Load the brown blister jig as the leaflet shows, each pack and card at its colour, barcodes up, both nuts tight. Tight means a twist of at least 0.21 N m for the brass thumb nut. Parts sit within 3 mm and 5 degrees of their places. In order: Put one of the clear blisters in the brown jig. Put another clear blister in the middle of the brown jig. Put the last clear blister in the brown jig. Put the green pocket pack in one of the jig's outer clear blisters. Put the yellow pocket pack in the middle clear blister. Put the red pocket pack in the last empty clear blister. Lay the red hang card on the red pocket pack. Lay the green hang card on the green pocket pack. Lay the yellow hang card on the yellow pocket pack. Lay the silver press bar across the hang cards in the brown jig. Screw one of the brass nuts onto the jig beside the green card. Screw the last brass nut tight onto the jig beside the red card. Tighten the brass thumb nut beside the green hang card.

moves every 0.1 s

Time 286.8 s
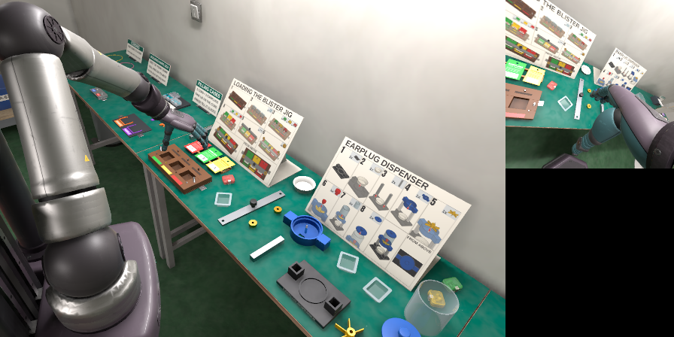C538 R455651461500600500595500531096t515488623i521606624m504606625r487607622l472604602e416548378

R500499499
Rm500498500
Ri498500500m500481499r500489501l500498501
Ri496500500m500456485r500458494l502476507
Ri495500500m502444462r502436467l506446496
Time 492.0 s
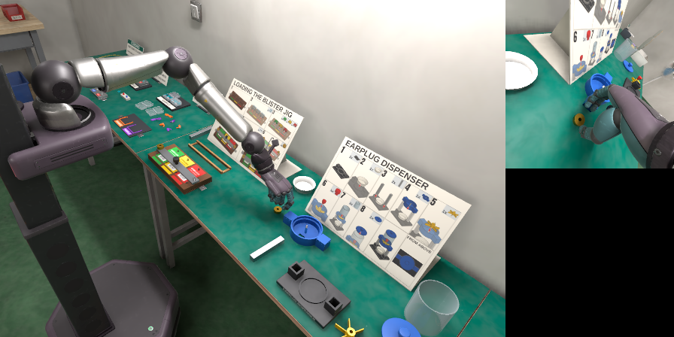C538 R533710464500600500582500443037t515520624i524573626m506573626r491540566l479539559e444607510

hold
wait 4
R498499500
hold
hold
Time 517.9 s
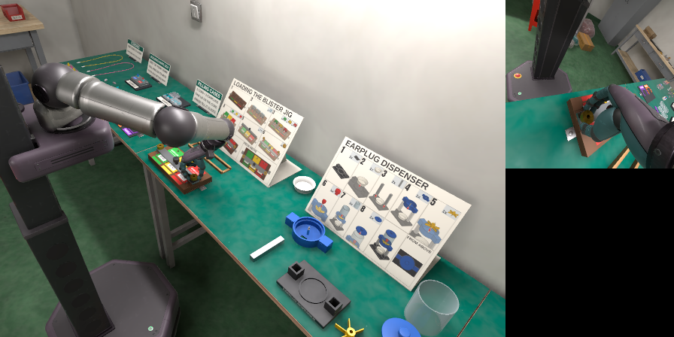C538 R454709494501600499402501519023t514527624i524565625m507565625r490540566l478539559e457612421

R499499500501572500500t503524492i498489496m499490495e470497440
R499499500501572500500i499488497m499490496r500500497
R499498500501569500500t504522493r500500497l501500498
R499499500501566500500i498488496m500491497l501501498
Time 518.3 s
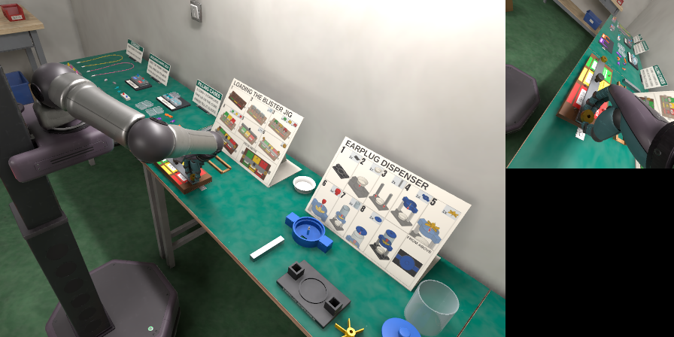C538 R454709494500600499446501584019t514529624i524564625m506564624r490540562l479539556e447609404

R498499500501560500500r500500497l500501498
R497499501501553500500r500500497l500500498
R497499501501548500500e530418585
R497498502501549500500t506521493m500492497r500501497l500500498
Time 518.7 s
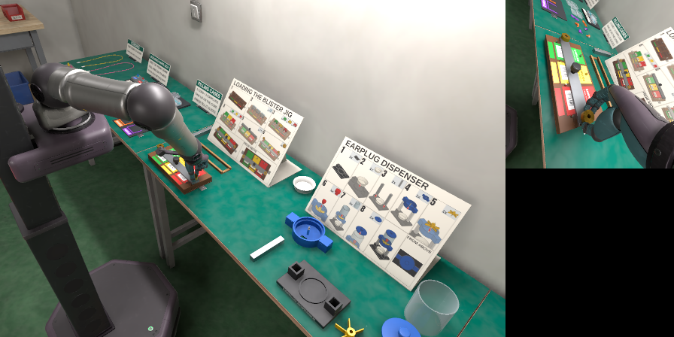C538 R454710494499600500507500600019t512529624i523563625m506564624r490540559l479540553e452588413

R499498501500555500500
R500498501499562499500t509523493i499491497l500501498e516479588
R500499500498567498500
R500499499498570498500t509523493i499492498r499501499l500501499
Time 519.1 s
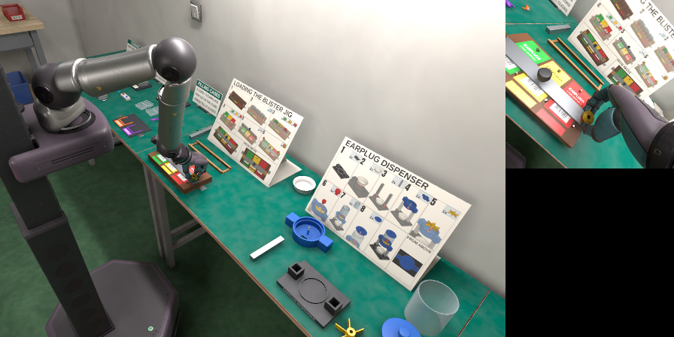C538 R454709495498600502567500574020t512527624i523562624m506562624r490541557l479541551e459578442

R499499499498571499500m500494498e509522548
R498499499498571500500t507522494i499492498m500495498r500502499
R498499499498571500500t506521494e506530530
R498499500498572500500t506520494i498492497r500502499
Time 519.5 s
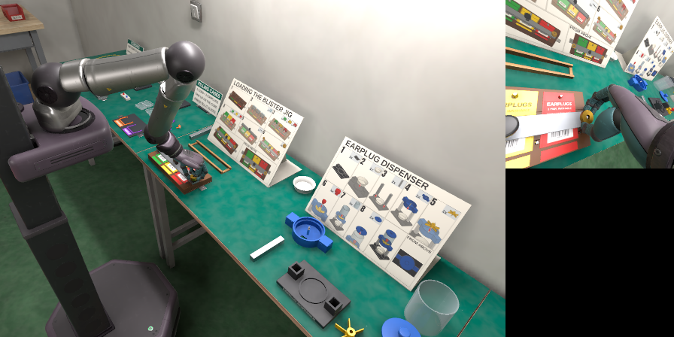C538 R454709494500600501600500503020t515528624i524563625m506563625r490542556l478541551e462585455

R498500500498572500500t505519494i498492497m500496498e505534515
R498500501499572501500
R498499501499572501500e504534498
R498499501500572501500
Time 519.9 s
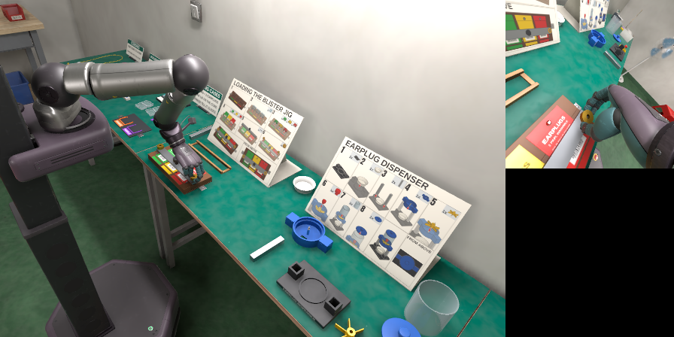C538 R454709494500600500571500429020t515528624i523564625m506563625r490543556l478541551e463596458

R498499501500572501500t504521494i499490497m500494498
R498500501500573500500e502528483
R499499501500573501500t504521493
R499499500500573501500e499527470
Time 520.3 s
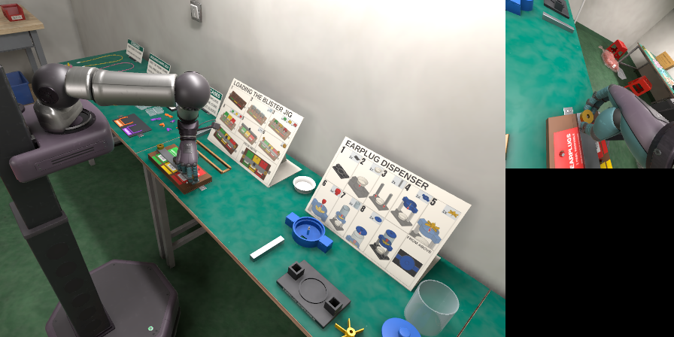C538 R454709494501600500497500400020t515528624i524564625m506563625r490543556l478541551e464605454

R499499500501572501500t504520494
R499500500501572500500
R499500500501573500500e493520454
R499500500501573501500t504519494i498491497m500496498
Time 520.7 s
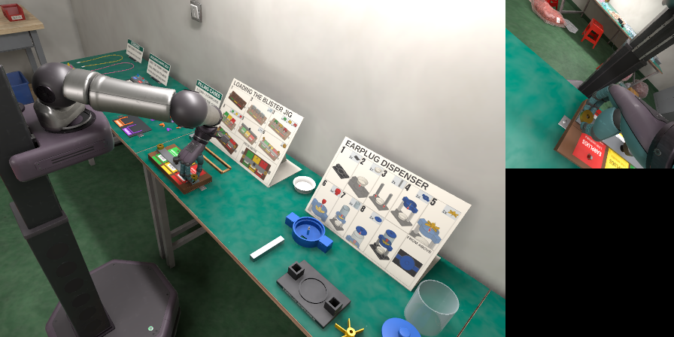C538 R454709494501600500425500434020t515528624i524563625m506563625r490543556l478541551e462612441

R500500500501573501500i498492497
R500499500501564501500e483514444
R500499500501544500500
Rt506521493i499491497m499494497
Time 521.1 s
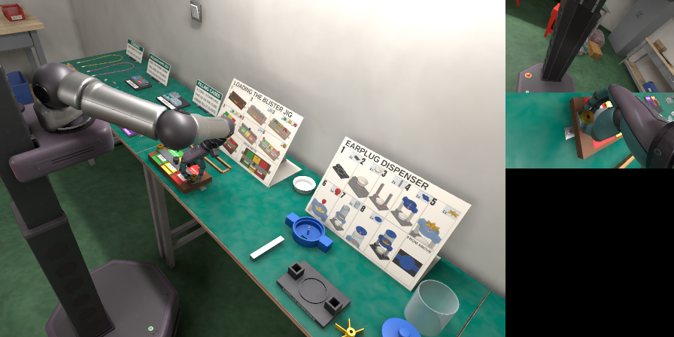C538 R454709494500600499400500500020t514528624i523564625m506564625r490543556l478541551e457616425

hold
Rt507522493i499490497m500493497
Ri499489497
R499499499500500500500
hold
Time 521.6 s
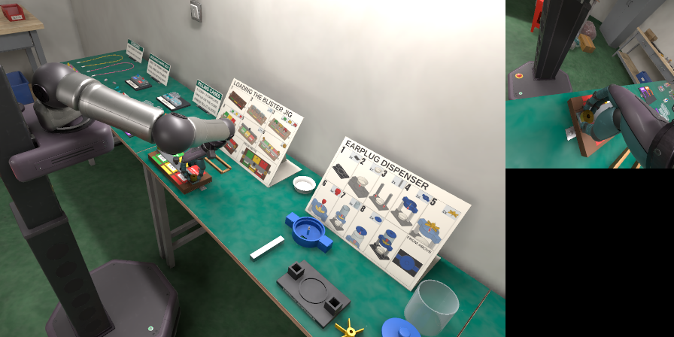C538 R454709494500600500400500507020t514528624i524564625m506563625r490543556l478541551e457617423

hold
hold
hold
R499499500501499500500t503511498i499495499m500497499
R499499500501494500500t500499500i500501500m500501500
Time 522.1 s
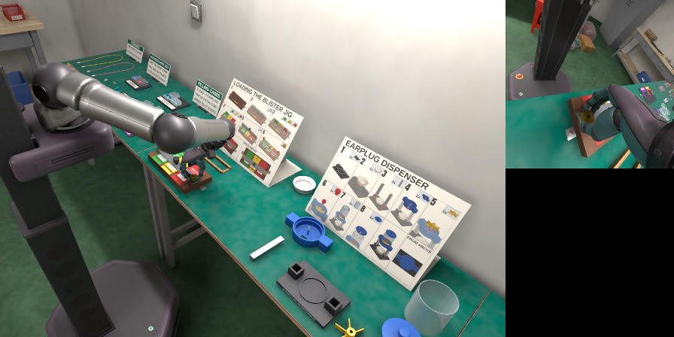C538 R454709494500600499400500507021t514528624i524564625m506564625r490543556l478541551e457617423

R499500500501475500500t500498500i500502500m500502500
R499500500501454500500t500496500i500505500m500504500
R499500501501438500500t501495500i500507500m500507500r500498502l500499501
R499500502501431500500t501495500r500499504l500499503e513488555
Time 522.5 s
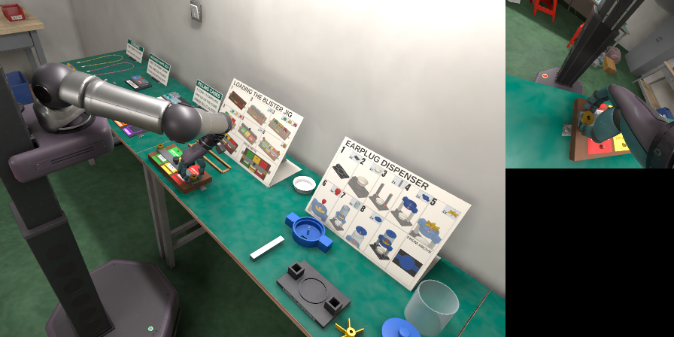C538 R454710494500600500409500458031t514523624i524570625m506569625r490542557l478541551e460615432

R500499502500429500500t501497500r500498507l501497504
R499499502500429500500t501500500l501499506
R500499501500429500500r500499503l500500504e504482542
R499499500500429500500t500501500r500500502l500500503
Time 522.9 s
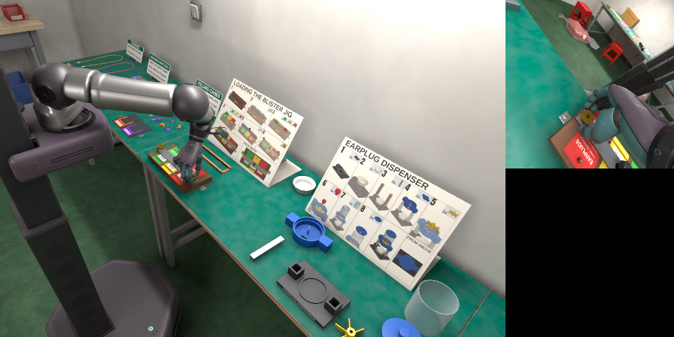C538 R454710494500600501467500405035t515522624i524571625m506572625r490541563l478539557e463609448

R499499500500429499500r500500502l500500502
R499500500500429499500e500475524
R499499500500429499500r500500502l501500501
R499499500499429500500e498473513
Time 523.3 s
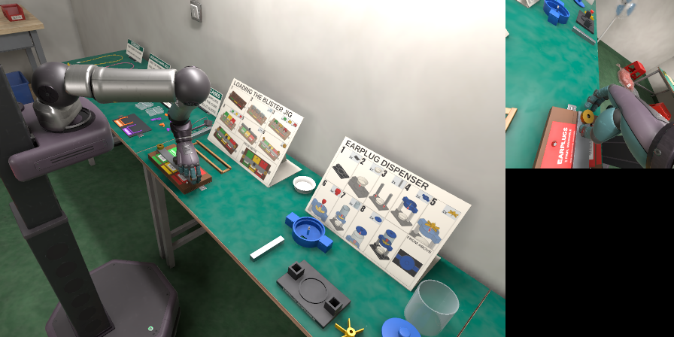C538 R454710494500600501546501411035t515522624i524571625m506572625r490541565l479539559e464601456

R499498500499429500500r500499501
R499499500500429500500e496470502
R499499500500430500500
R498499500500430500500e496469487
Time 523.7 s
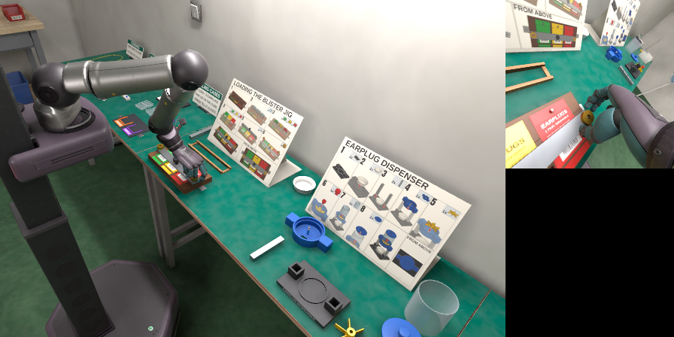C538 R454710494500600500596500472035t515522624i524571625m506572625r490540566l479539559e463591458

R498499500500429500500
R498499500501429500500
R498499500501429500500e492473467
R498499499501429500500
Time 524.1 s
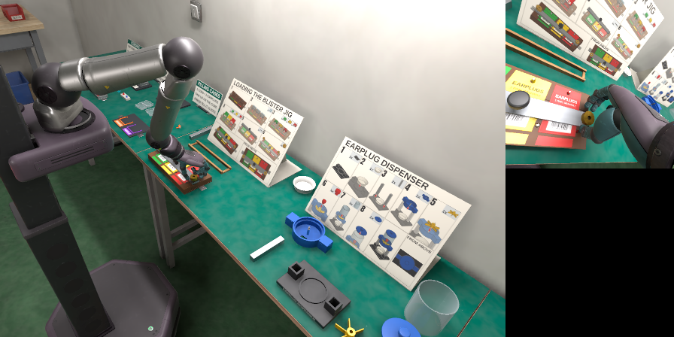C538 R454709495500600500587500550035t515522624i524571625m506572625r490540566l479539559e461581452

R498499498501430500500
R499500497500432500500e488500425
R499500496500437500500
R501501495500443500500
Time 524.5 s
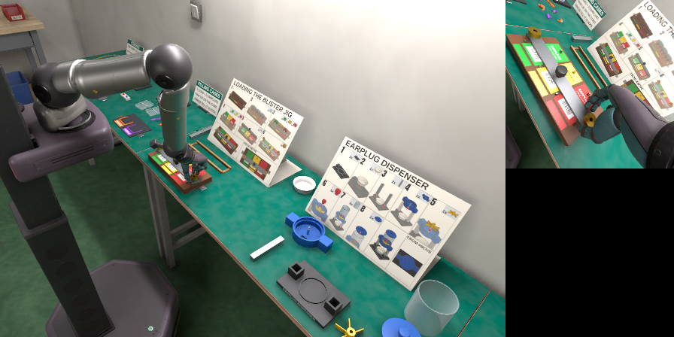C538 R452709496499600500528500596035t515522624i524571625m506572625r490540566l479539559e457578432

R505500494500448499500e469569395
R508500495500447498500e472576421
R507497497501443499500e482569456
R503497500502437500500
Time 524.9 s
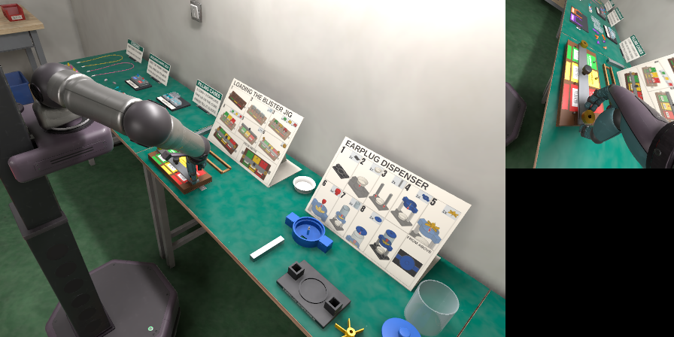C538 R454710494501600499466502594035t515522624i524571625m506572625r490540566l479539559e448599405

R501497501501432501500
R500498501501430501500
R499499501500429501500e527514554
R499499501500429501500
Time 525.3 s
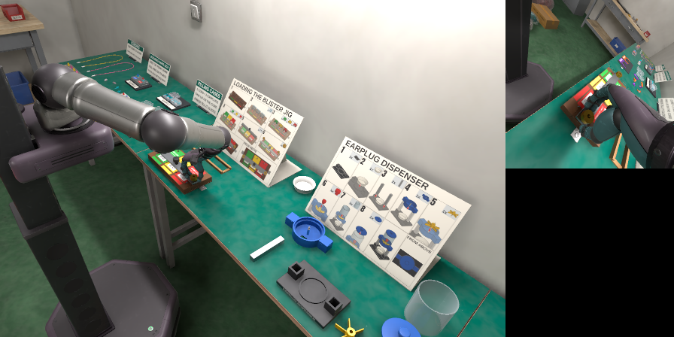C538 R454710494501600500410501543035t515522624i524571625m506572625r490540566l479539559e453610414

R499499501499428501500e524502564
R499499501499428500500
R499499501499428500500
R499499500499429500500e512489560
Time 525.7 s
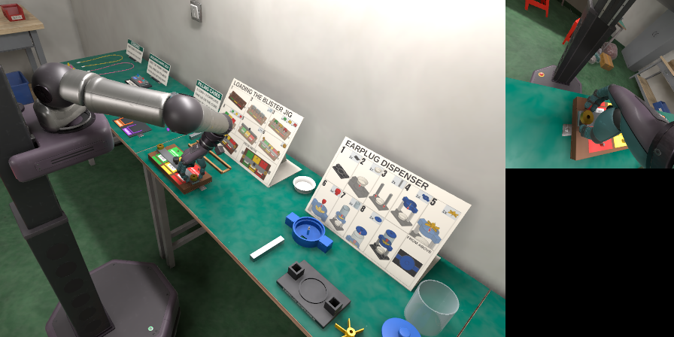C538 R454710494500600501407501464035t515522624i524571625m506572625r490540566l479539559e461609434

R500499501499430500500
R499499501499447500500
R499499501499469500500
hold
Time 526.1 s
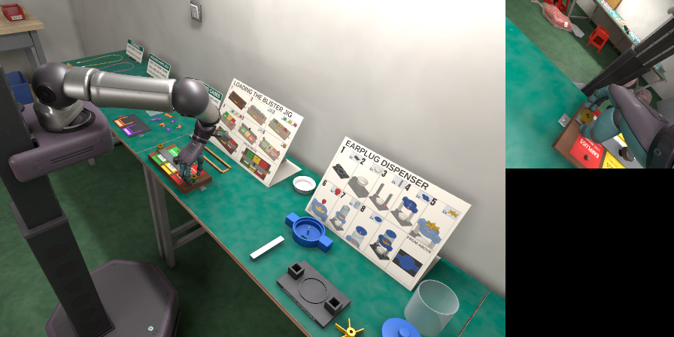C538 R454709494500600500440500420035t515522624i524571625m506572625r490540566l479539559e463605448

hold
hold
hold
R499500499500501500500t500505500i500491500m500491500
R499500499500505500500i500490500m500490500e500503495
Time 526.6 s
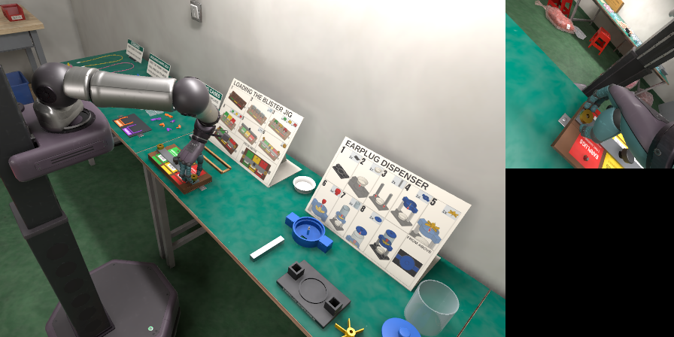C538 R454709494500600500441500419029t515524624i524567625m506568625r490540566l479539559e464605449

R499500499500524499500t500505500i500495500m500496500e498508482
R499499500500544499500t500504500m500496500
R500499500500560500500t501504499i499497499m500498499e494512455
R500500499501567500500t502513497i498492498m500494498r500501498l500500498
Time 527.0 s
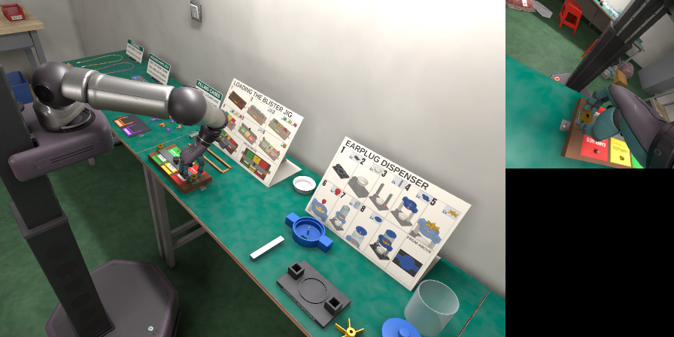C538 R454710495500600500411500455022t514527624i524564625m506563625r490540566l479539559e463608442

R500500499501570500500t503521493i498488497m500491496r500500497e486512439
R500499499500570500500t504523492i498488496m500491496l501500497
R500499499500570501500t505524492i498487496m499490496r500500497
R499499499500570500500r500500497l501501498e474499437
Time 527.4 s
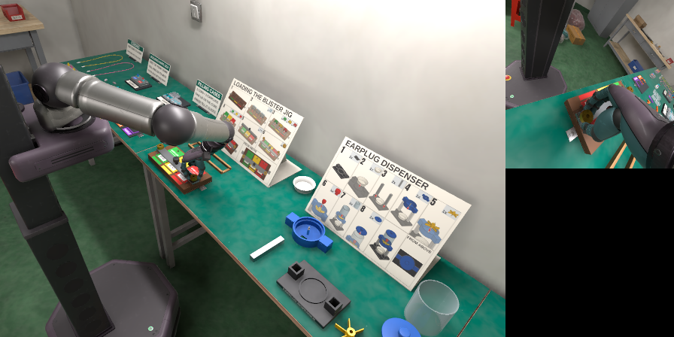C538 R454710495500600499405501532019t513528624i524563625m506562624r490540562l479539556e457610423

R499499498501570500500t505522493i498488496l500500498
R499499498501570500500t505521494m500491497r500500497l500500498
R499499499501569500500t505519494i499489497m500492497l500500498
R498500499500568500500t505517495i499490497m500493497r500501497l500501498
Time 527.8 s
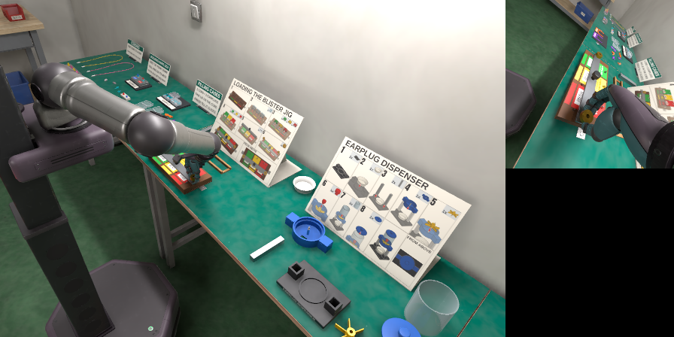C538 R454710494500600499455501589019t513528624i524563625m506562625r491540559l479540553e449607406

R497500499500564500500t505516495l500501498
R496500500501559500500t505515496i498491498m500494498
R496499500502558500500t505515496r499501498l500501499e526429585
R497499500502561500500t506516496l500501499e525446596
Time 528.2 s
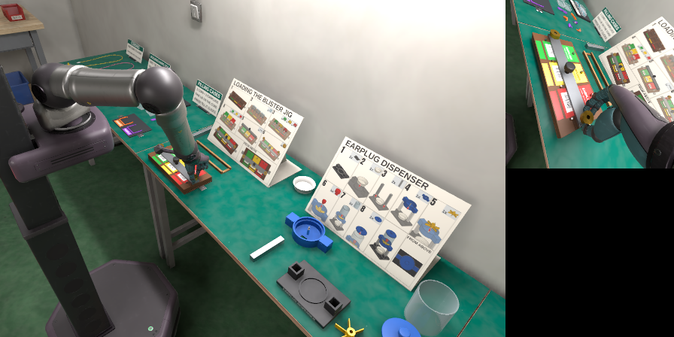C538 R454710495499600500522500598020t511526624i523561625m506561624r490541557l479541552e453586417

R498499499500566499500i499494498r499501499e520471589
R499499498499569499500t509517496m500496499r500502499
R498500498498570499500
R498500498497570499500t509516497i500496499m500497499e512522547
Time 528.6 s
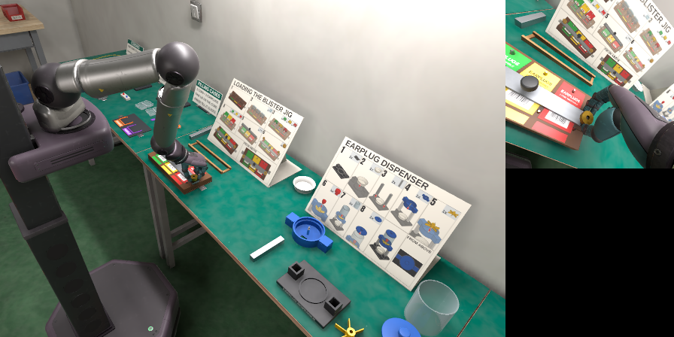C538 R455710495499600502584500555020t512526624i523561625m506561625r490543556l478541551e459580441

R497500498497569500500
R496500499498569500500t507515497
R496500500498569500500t507514497i499495498e507536525
R497500501499570500500t506512497m500497499e505538519
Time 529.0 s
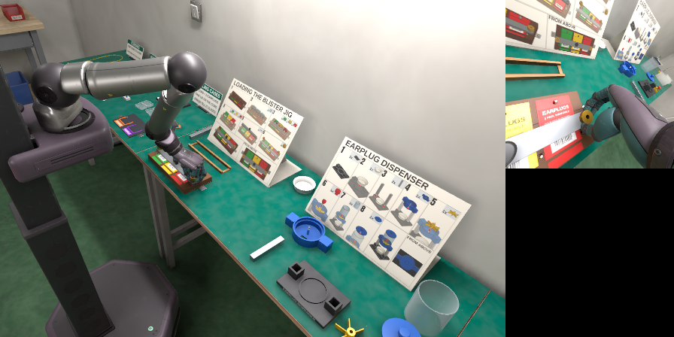C538 R454710494500600501598500480020t514527625i524562626m506561625r490543556l478541551e462590452

R497500501499570500500m500498499
R497500501499570500500e503539504
R498500502499570500500t506514496m500497498
R498500501499570501500t506515496i499492498m500495498
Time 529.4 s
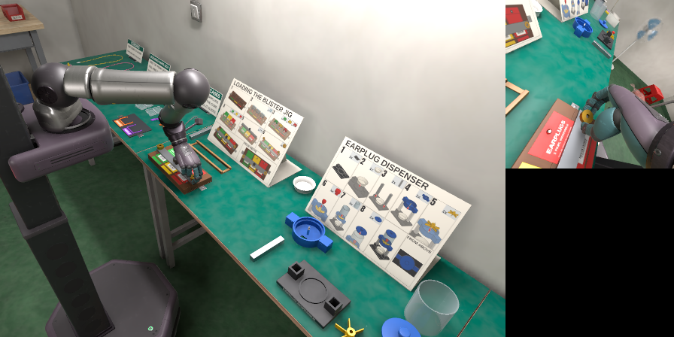C538 R454710494500600500555500416020t514528624i524563626m506562625r490543556l478541551e464602454

R499500501500570501500t505516496i498491497m500494498e499533489
R499500501500570500500t505517495i498490497m500493498
R500500501500570500500
R500500500500570500500e496526473
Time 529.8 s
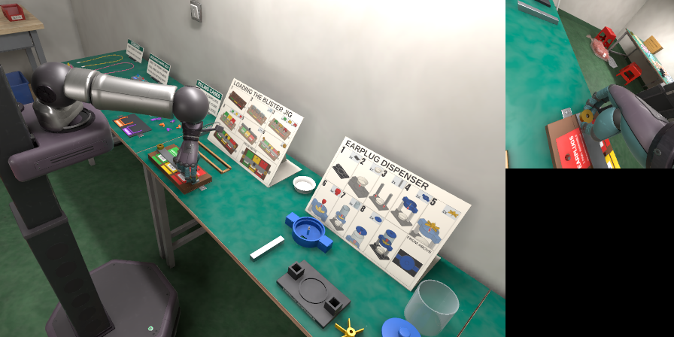C538 R454710494500600500479500402019t515528624i524564626m506562625r490543556l478541551e463611449

R500500500500570500500t504516496m500494498
R500500500500570500500e492524460
R500500499500570500500
R500500499501570500500t503515496m500495498
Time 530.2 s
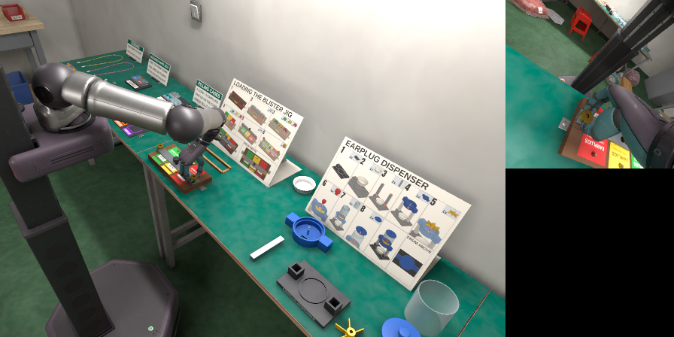C538 R454710494501600500416500446019t515527624i524563625m506561625r490543556l478541551e461619438

R501500499501562500500t503515496i499491497e484517450
R501500499501542501500t503514496m500496498
R500499499500522501500
hold
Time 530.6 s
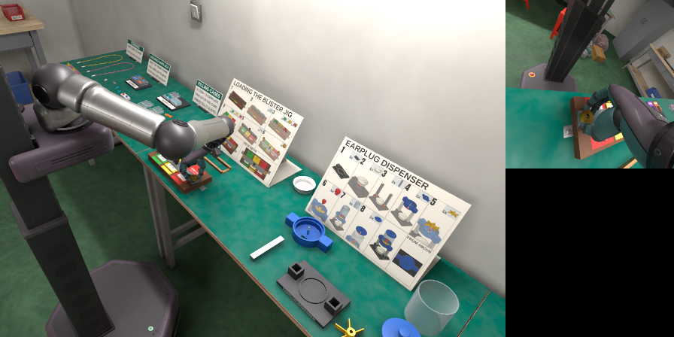C538 R454710495500600500401500489020t514527624i524563625m506562625r490543556l478541551e456623425

hold
Rt505515496m500495498
Rt504513497i499492498
R499500498500499499500t502506499i499497499m500498499
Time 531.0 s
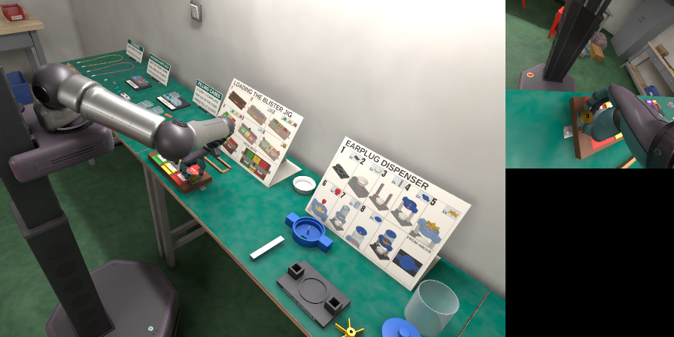C538 R454710495500600500400500490020t514527624i524563625m506562625r490543556l478541551e456623425

R499500498500496499500t500499500i500501500m500501500
R500500498500480499500t500497500i500503500m500503500
R500500499500459500500t500496500i500505500m500505500
R500500500500443500500t501494500i500508500m500509500r500498504l500500502
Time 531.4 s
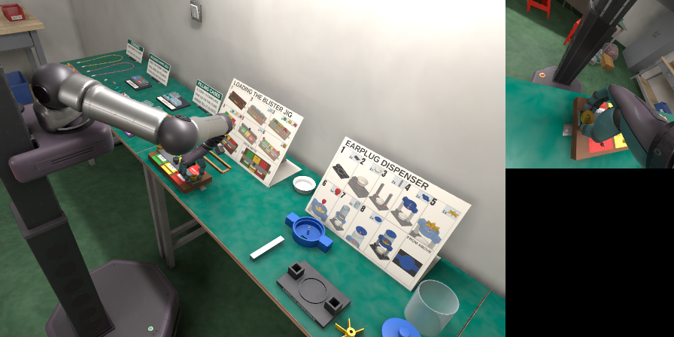C538 R454710494500600501407500464027t514524624i524567625m506566625r490543556l478541551e458622429

R499499501500435500500t501497500i500506500m500509500l500499503e513485548
R499499500500432500500m500505500r500498507l501498506
R499499500499431500500
R499499499499432500500l500500503e506479535
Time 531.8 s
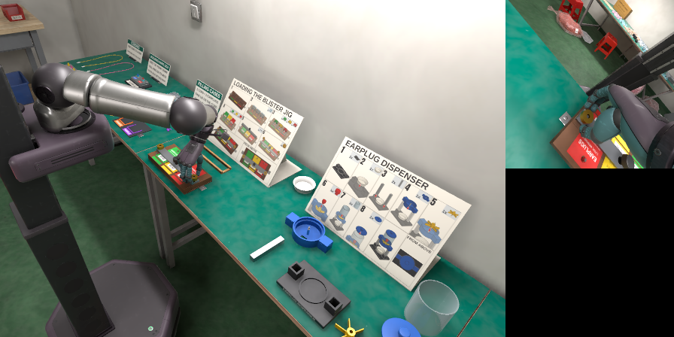C538 R454710494500600501458501409036t515521624i524572625m506573625r490541563l479539557e462616443

R499499500499432500500r500500502l500500502
R499499500500432500500r500500502l500500502
R499499500500432499500r500500502
R499499499500432500500r500500502e501471512
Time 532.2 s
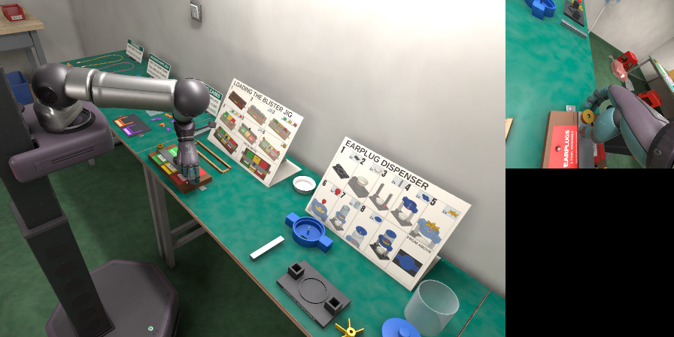C538 R454710494500600501533501406036t515521624i524572625m506572625r490541565l478539559e464607452

R499499499500432500500
R499499499500432500500e499468502
R499499500500432499500
R498499500500432499500e497466495
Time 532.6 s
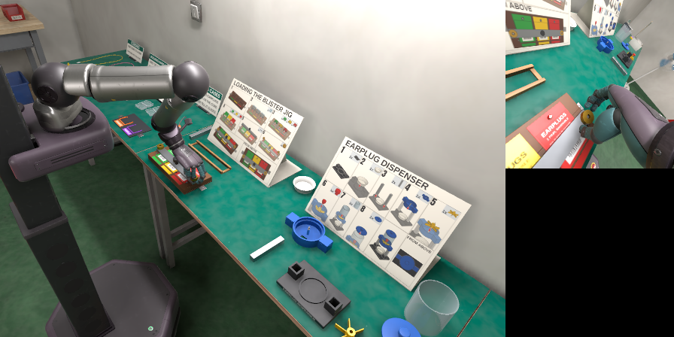C538 R454710494500600500590500456036t515521624i524572625m506572625r490541566l479540559e463597454

R498499500500432500500
R498499500500432500500e494467481
R499499500500432500500
R499499500501432500500
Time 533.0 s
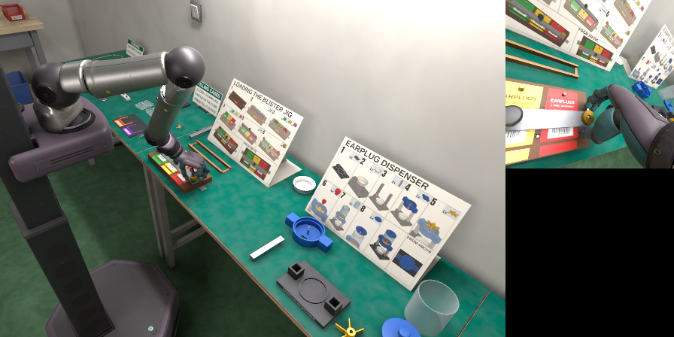C538 R454710495500600500595500531036t515521624i524572625m506572625r490541566l479540559e462586450

R499499499501432500500e490473462
R498499499501431500500
R498499497501433500500
R500500495500449499500
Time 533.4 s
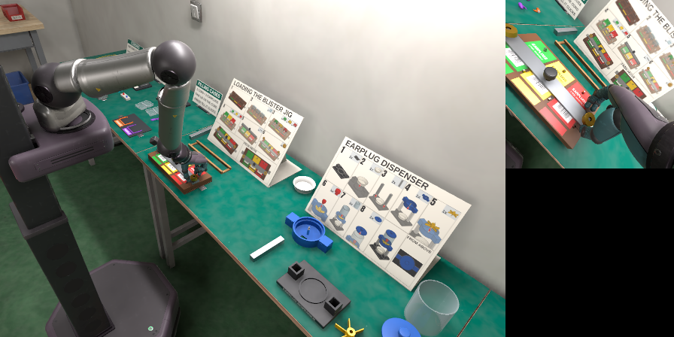C538 R453710496499600501546500589036t515521624i524572625m506572625r490541566l479540559e458578437

R502500494499470499500
hold
hold
hold
